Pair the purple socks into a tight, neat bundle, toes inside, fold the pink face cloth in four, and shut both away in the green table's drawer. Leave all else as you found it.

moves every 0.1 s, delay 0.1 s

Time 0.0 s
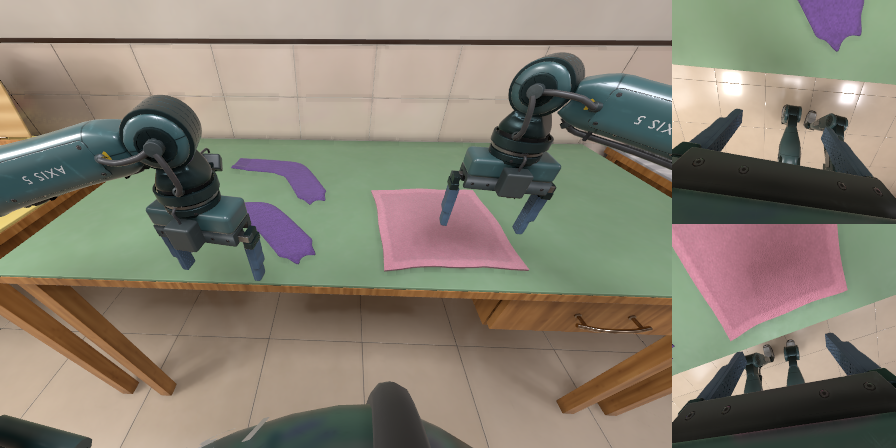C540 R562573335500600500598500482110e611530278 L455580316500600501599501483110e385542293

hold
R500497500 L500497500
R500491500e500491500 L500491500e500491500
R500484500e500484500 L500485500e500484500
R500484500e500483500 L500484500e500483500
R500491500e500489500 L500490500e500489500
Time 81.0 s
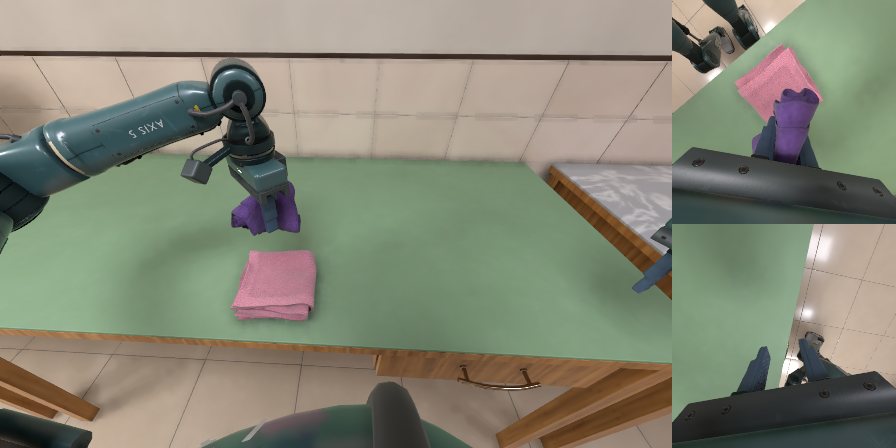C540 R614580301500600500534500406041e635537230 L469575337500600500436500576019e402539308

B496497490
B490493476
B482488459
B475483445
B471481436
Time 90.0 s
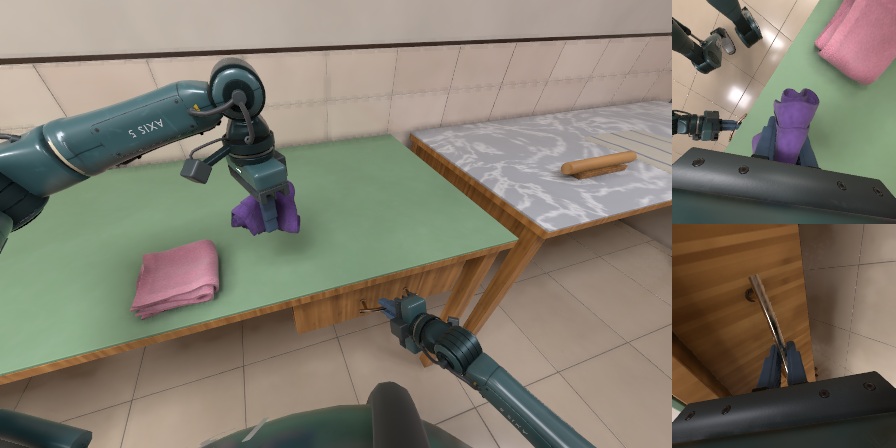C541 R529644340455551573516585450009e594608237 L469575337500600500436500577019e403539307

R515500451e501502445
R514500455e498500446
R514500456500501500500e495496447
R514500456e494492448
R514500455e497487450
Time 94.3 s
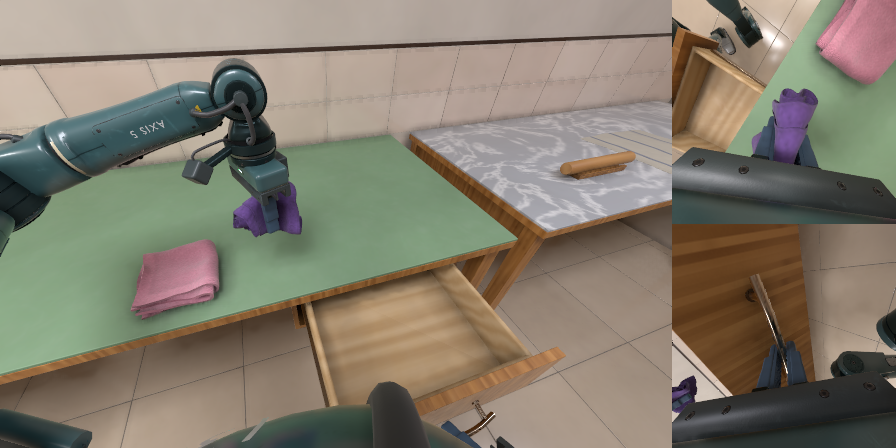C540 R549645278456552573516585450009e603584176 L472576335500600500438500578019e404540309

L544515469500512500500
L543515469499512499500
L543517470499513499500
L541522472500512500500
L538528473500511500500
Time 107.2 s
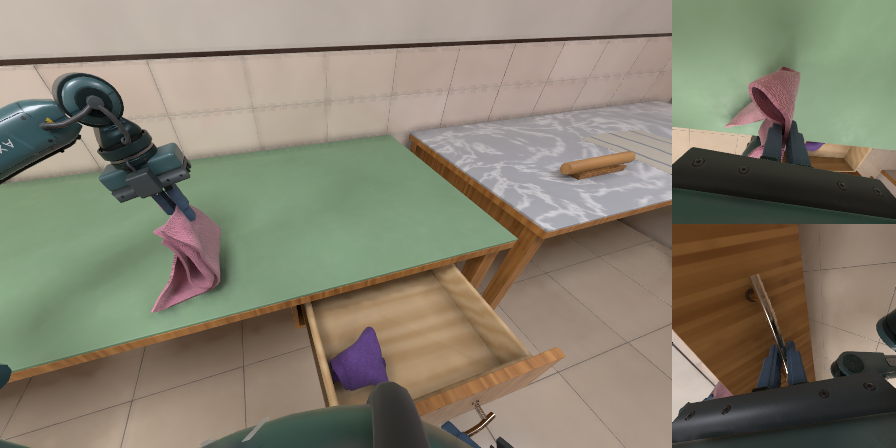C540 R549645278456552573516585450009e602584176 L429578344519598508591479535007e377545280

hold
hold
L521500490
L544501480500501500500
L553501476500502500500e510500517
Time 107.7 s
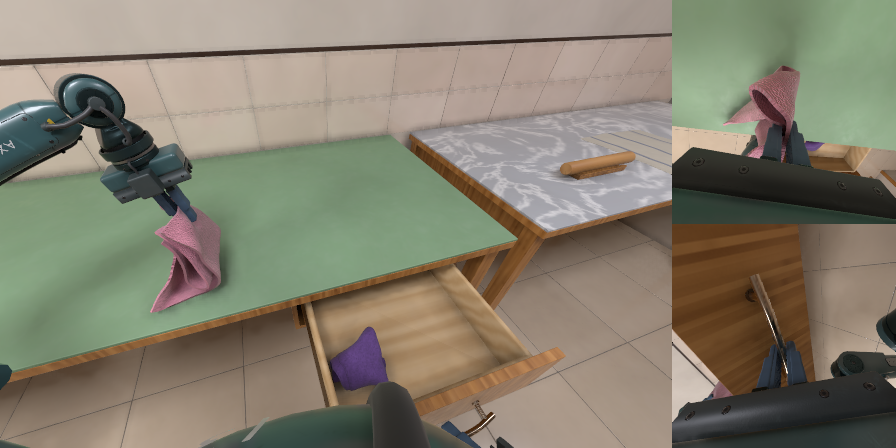C540 R549645278456552573516585450009e602584176 L432578342520598508591479535007e377545281

L552500477
L552499477499501498500
L552500477500502498500
L552500477
L552500477500501499500
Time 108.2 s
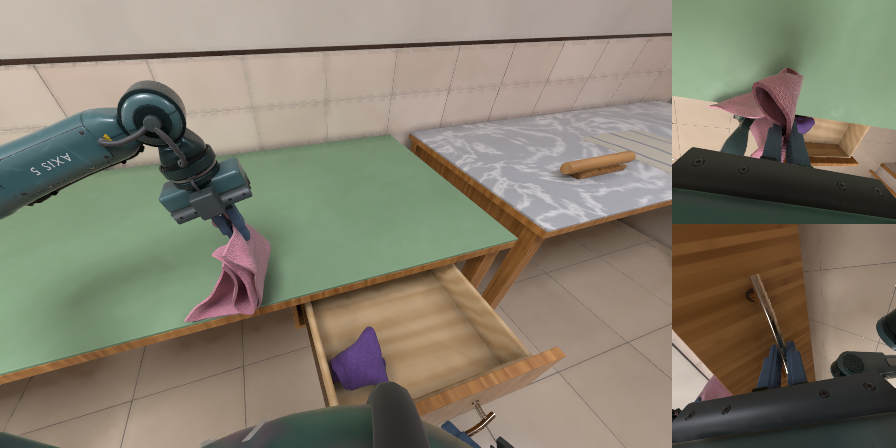C540 R549645278456552573516585450009e602584176 L461578330521597508592478532007e386546293

L552501477500501499500
L551501477500502499500
L552501478500502499500
L552502480500502498500
L554505484
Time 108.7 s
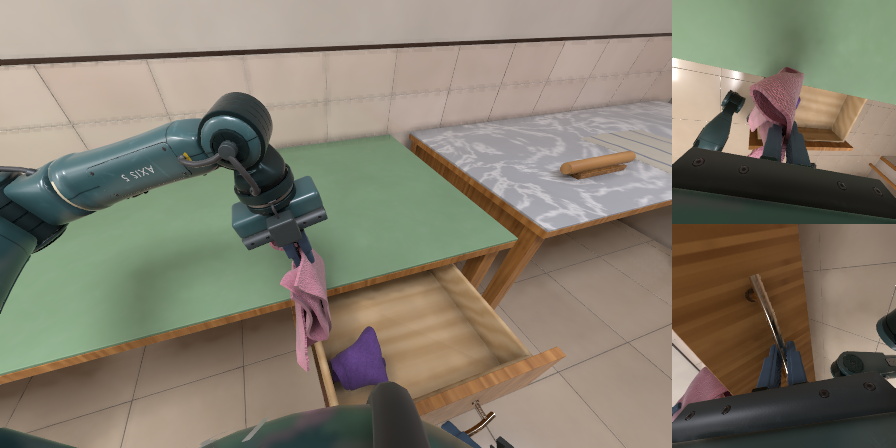C540 R549645278456552573516585450009e602584176 L490578318522597508592476530007e406548310

L554509489501501497500
L552513496501501496500e544506512
L550517501501501495500e539507508
L548520507501500495500
L547522511502500495500
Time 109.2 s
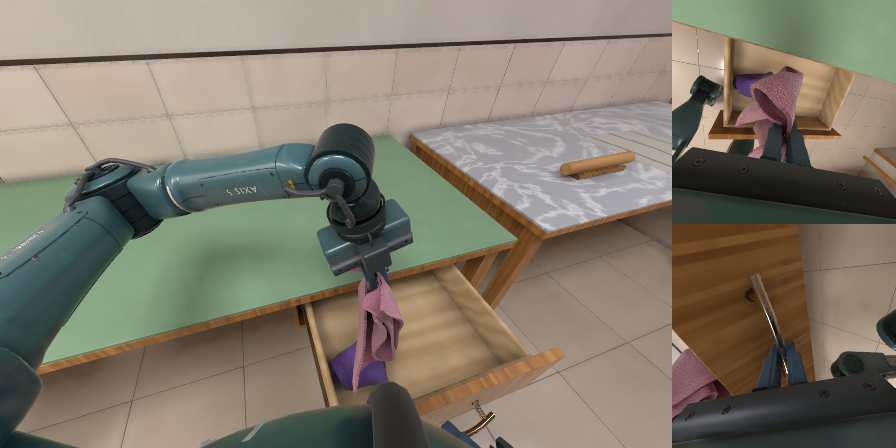C540 R549645278456552573516585450009e602584176 L518585314528596509591471529007e431551319

L546523514502500494500
L545524514502500494500
L543526514502501494500
L540527514502501494500
L535528512502500494500
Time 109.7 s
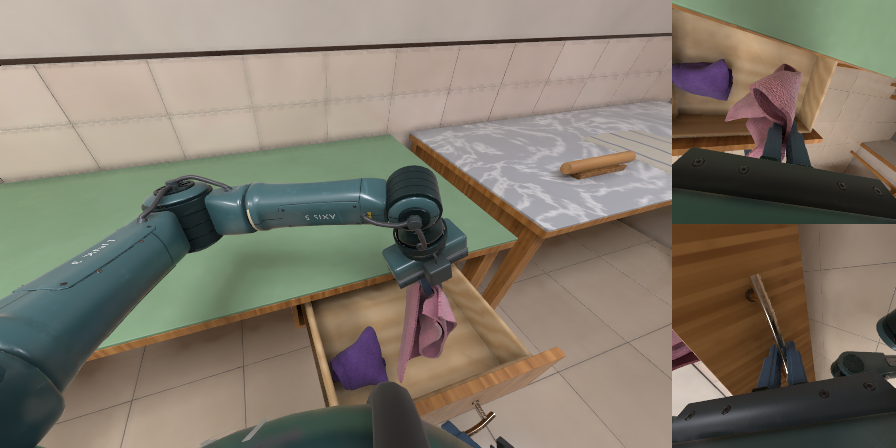C540 R549645278456552573516585450009e602584176 L541596320535593511589464528007e450558319

L529528510502500494500
L526528510502500493500
L524530509502500494500
L523531509502499494500
L521531508502500494500
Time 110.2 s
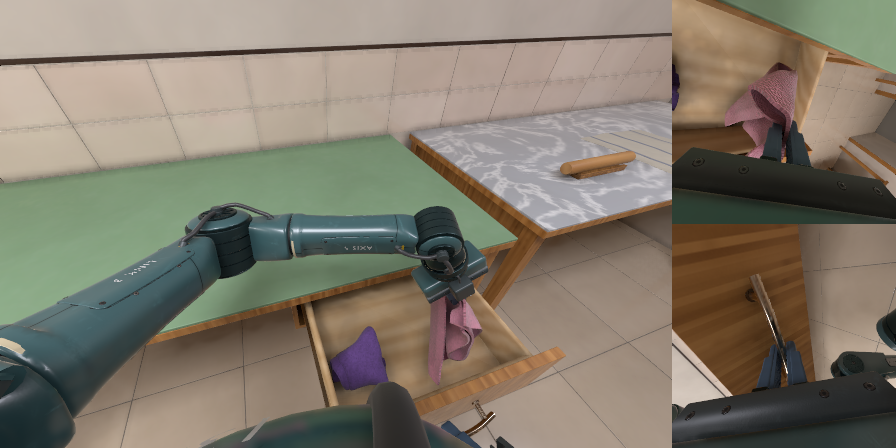C540 R549645278456552573516585450009e602584176 L560613326544589513585454526007e461566315

L513531506502500495500
L503531503
L494530500
L487526497
L482524495
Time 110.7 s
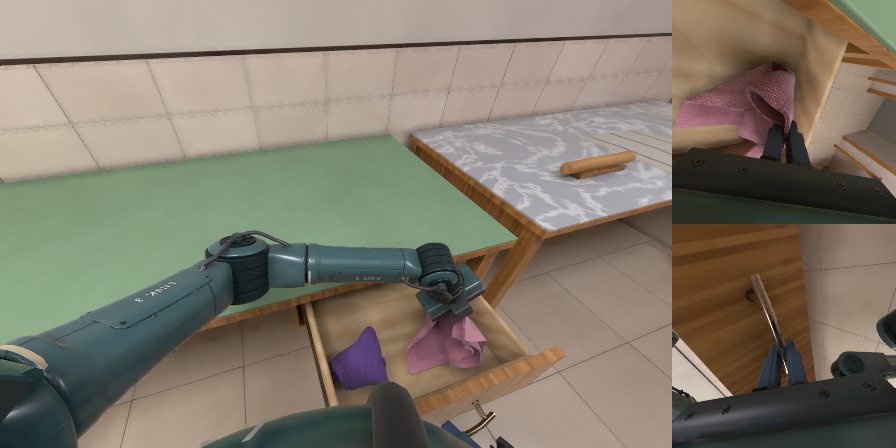C540 R549645278456552573516585450009e602584176 L565630328549586515582449525007e464575310

L481522495500500500500
L480519494499500502500
L479518494498500504500
L478515494498500506500
L478513493498500506500
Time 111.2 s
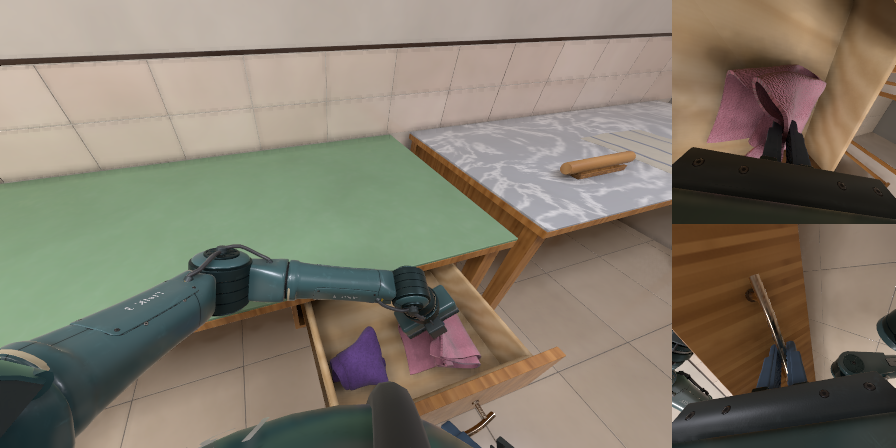C540 R549645278456552573516585450009e602584176 L555641325546587514584452526007e456580309

L477512493498500507500
L479511494498500508500
L487507496
L495502498499500502500
hold
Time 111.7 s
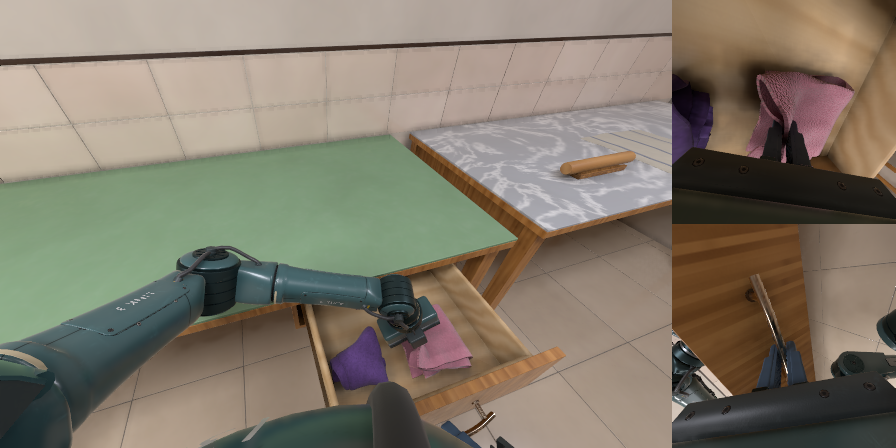C540 R549645278456552573516585450009e602584176 L544647321536592512588462527007e452580310

L500500500500500501500
hold
hold
L499499500500500500510
L498498500
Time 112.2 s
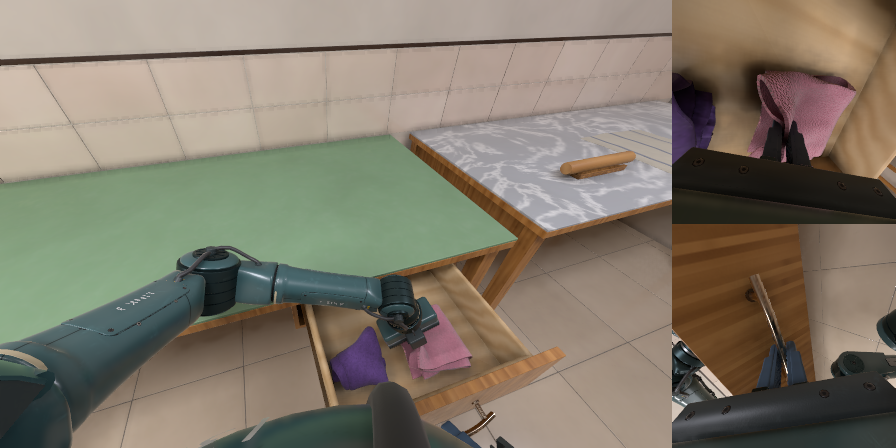C540 R549645278456552573516585450009e602584176 L544647321536593511589463528007e452580310

L497497500
L497497499500500500508
L497497499
L497497499500500500508
L498497499
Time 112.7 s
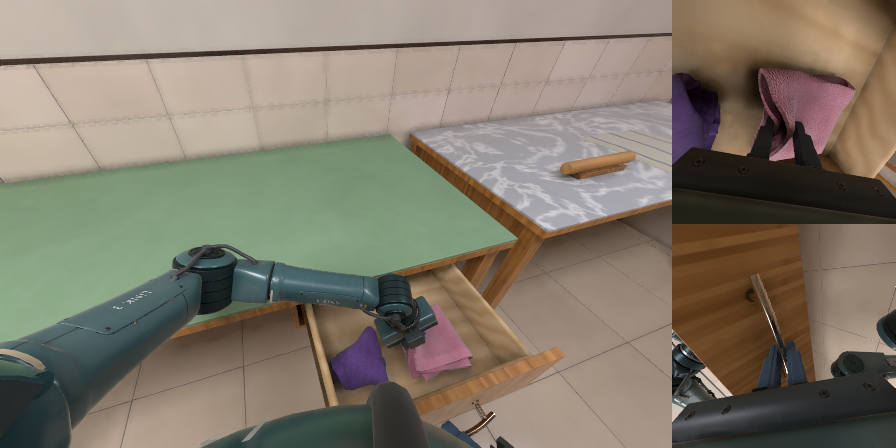C540 R549645278456552573516585450009e602584176 L543646321536593511589463528025e450580310

L497496500500501501500
L495485499500504504500
L493472498499507507500
L492462498498506509500e504478510
L490456497497502510500e506476510
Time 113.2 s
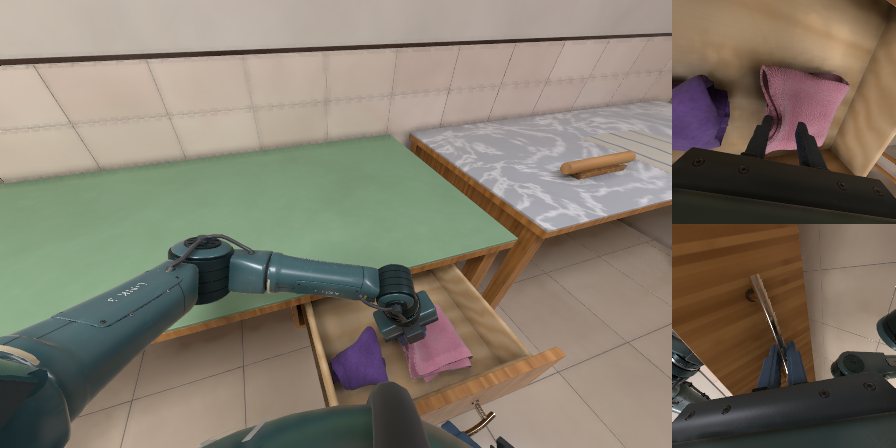C540 R549645278456552573516585450009e602584176 L541639320531595509592468523033e450575313

L489452497497499511500e508473510
L489451497497498512500
L488451497497497512500
L485452498497497511500
L476455500497499509500
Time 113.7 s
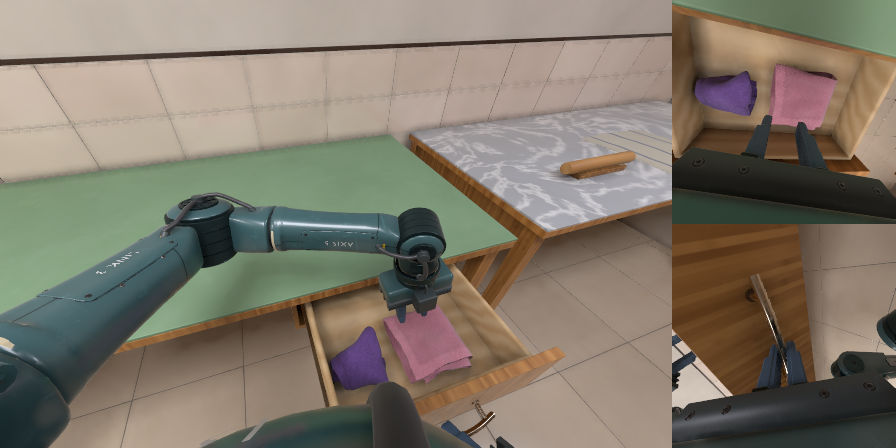C540 R549645278456552573516585450009e602584176 L535613319512599504596488525033e454560318

L465460503498502508500
L454470506499505505500
L447479509499508502500
L442485510499509501500
L442488510500510501500
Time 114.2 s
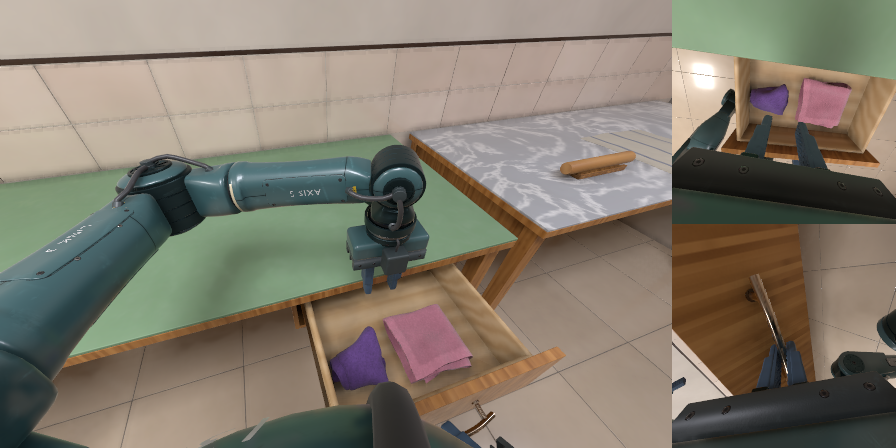C540 R549645278456552573516585450009e602584176 L515594320500600500598499520033e440549320

L442489510500510500500
L442488511500510500500
L442488510500510501500
L442488510500510501500
L442489510500509500500
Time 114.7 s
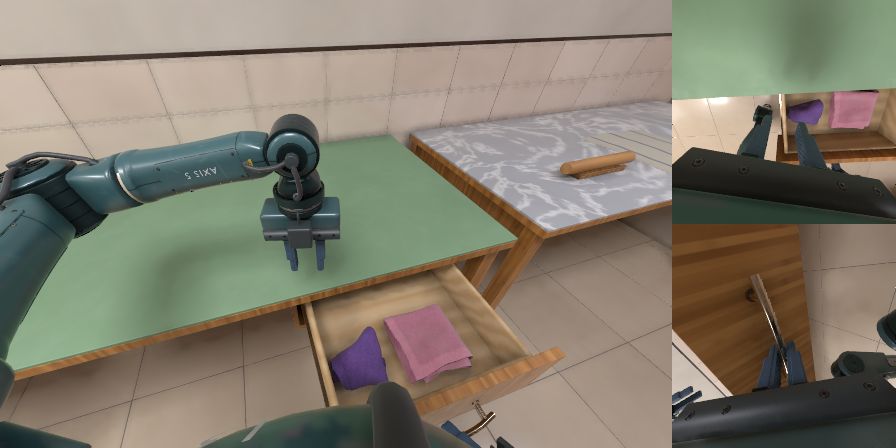C540 R549645278456552573516585450009e602584176 L483587325500600500600500501033e411546313

L443489510500509500500
L442488511500510501500
L446488510500509501500
L467493506500505500500
L489498501500502500500
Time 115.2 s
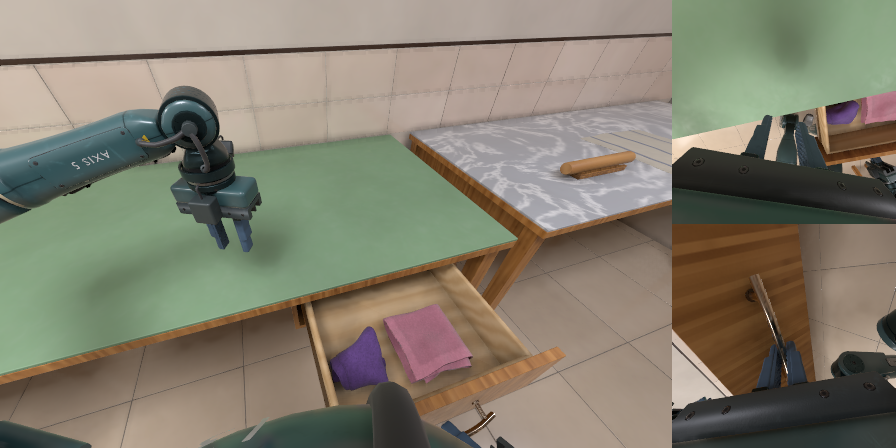C540 R549645278456552573516585450009e602584176 L452581330500600500599500484033e388544296

L499500500
hold
R498499501
R496499510
R492499522
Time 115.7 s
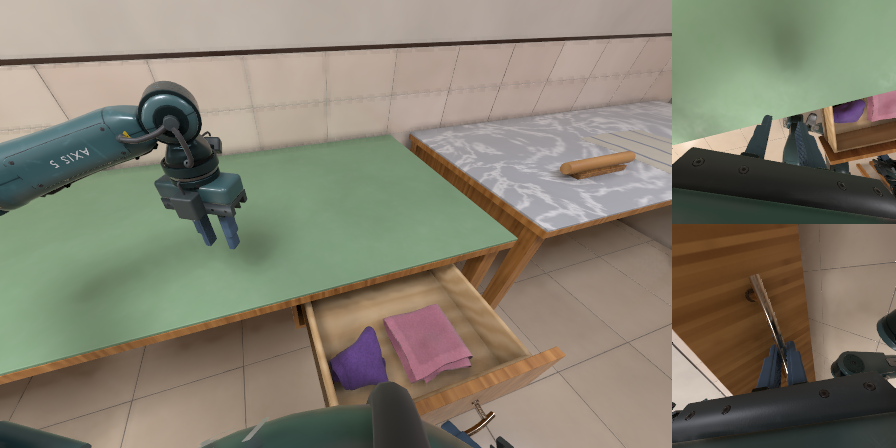C540 R549645279456552573516585450009e602584176 L449580331500600500598500482033e386543294

R488500535
R486500543
R485500547
R485500547
R485500547
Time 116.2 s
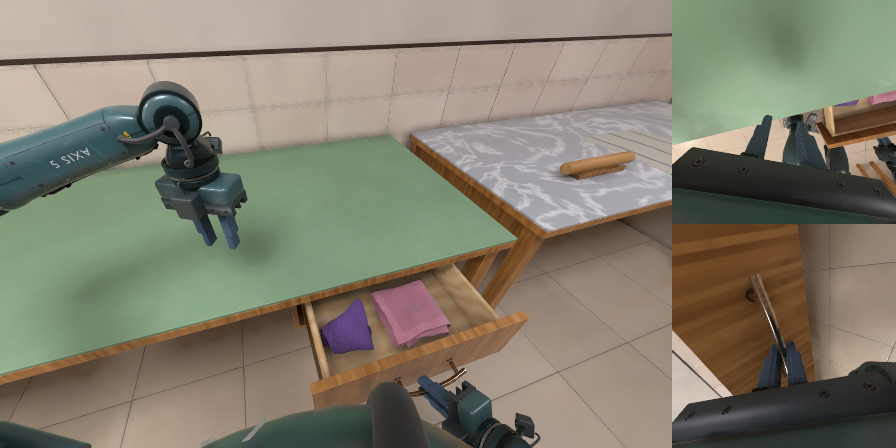C540 R542645300456552573516585449009e593600188 L449580331500600500598500482033e387543294

R486500547
R486500546
R486500547
R486500547
R487500545
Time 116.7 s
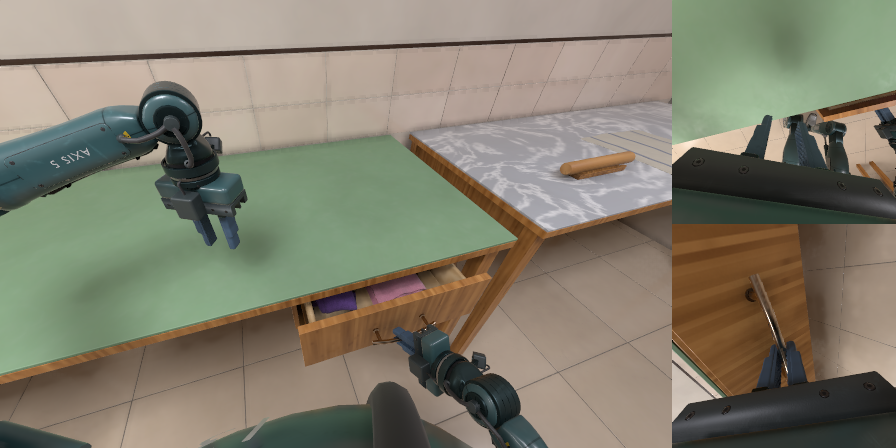C540 R534645325455552573516585449009e583613211 L449580331500600500598500482033e387543294

R490500535
R494500525
R496500517
R497500513
R498500511
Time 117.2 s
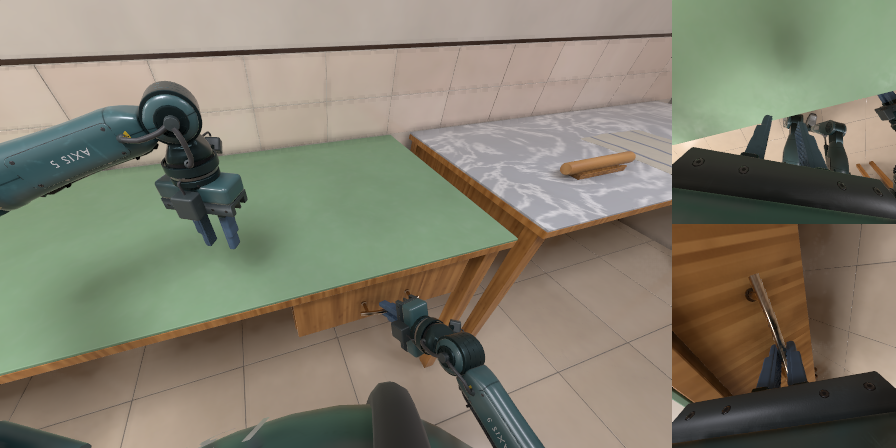C540 R529644341455552573516585450009e577616228 L449580331500600500598500482033e387543294

R499500507
R500500506
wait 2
R501500504
R501500504500501500510
R501500503500500500509
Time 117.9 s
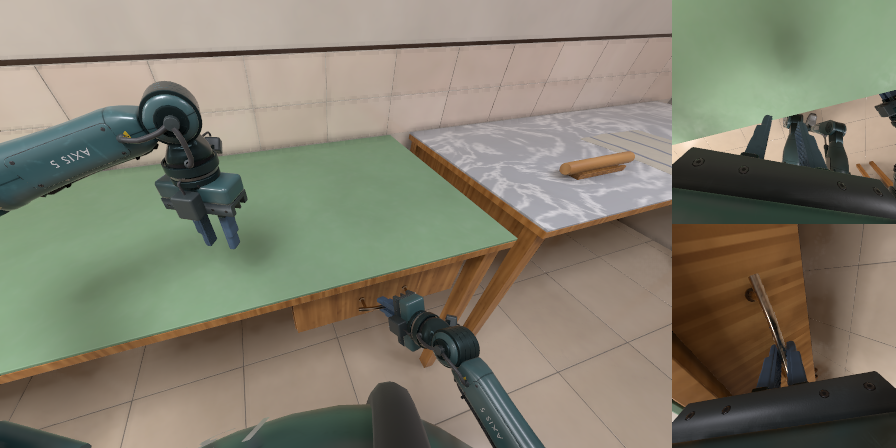C540 R528645343455552573516585449009e576616231 L449580331500600500598500482033e387543295

R501500502501500500517
R501500498
R501500497500501500517
R501500498
R501499497500500500506
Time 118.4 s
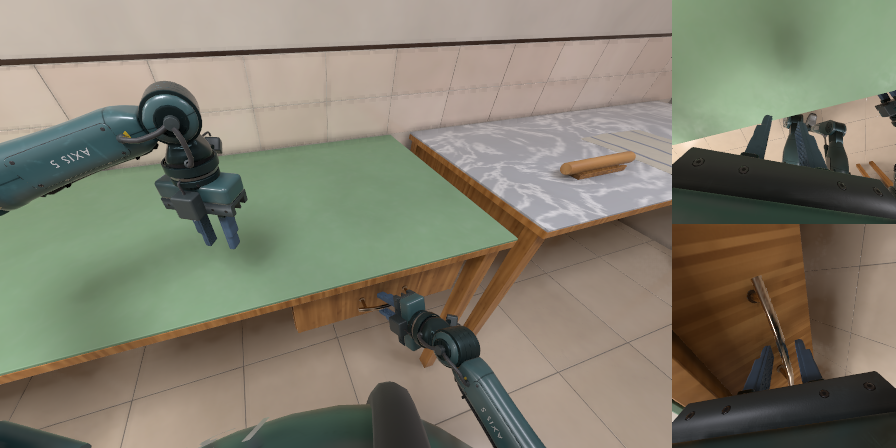C540 R529644343456552573516585450035e576616230 L449580331500600500598500482033e387543294

R503494490
R505490483500500500504
R507487478e505499479
R508486476e506498477
R509483471e510496473
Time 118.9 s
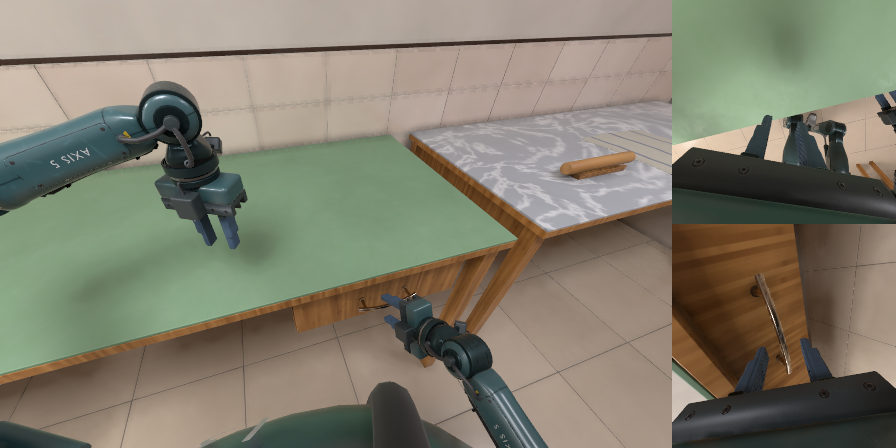C540 R531641336456552573516585449045e578616224 L449580331500600500598500482033e387543294

R510481466500500500505e513493468
R511480464e514491466
R510481466e513490468
R506488479e508493481
Re503497494
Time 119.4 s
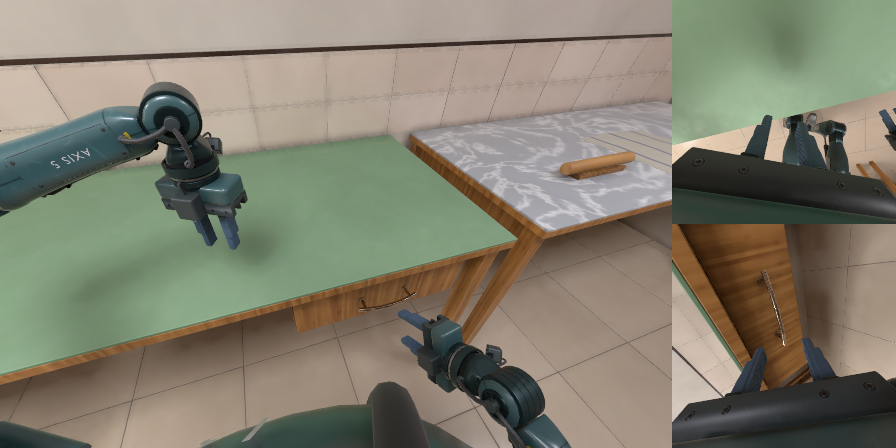C540 R536631318456552573516585449050e584612207 L449580331500600500598500482033e387543294

R500500500
hold
hold
hold
hold
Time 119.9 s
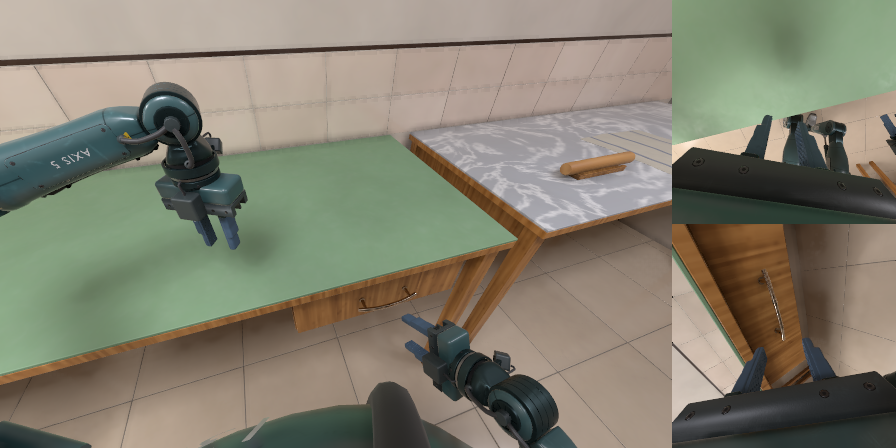C540 R537630317456552573516585449050e585612205 L449580331500600500598500482033e387543294

hold
hold
hold
hold
hold
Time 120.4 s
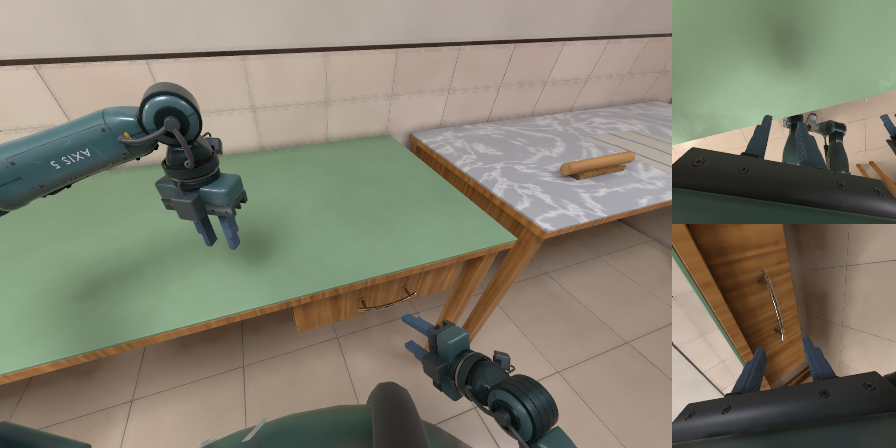C540 R537630317456552573516585449050e585612205 L449580331500600500598500482033e387543294

done
